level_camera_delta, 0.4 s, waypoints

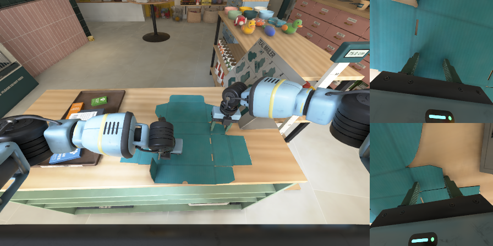R 164 525 403, -9 100 0, 100 9 -3, 61. L -63 524 278, 1 96 28, 100 0 -5, 60. Base. Head 0 50. Camera 541, 0 77 64, 100 0 0

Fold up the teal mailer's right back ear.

R491481500500499503499 L500512500499500500499 B500500500 E501500
